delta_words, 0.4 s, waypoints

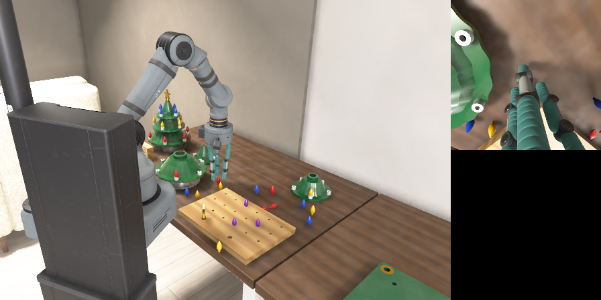R -18 623 1161, 0 100 0, 76 0 65, 29. Base. Camera 664, 1 41 91, 100 -1 0

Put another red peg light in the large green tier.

R down 17 near 1 tipaway 0 B500500500
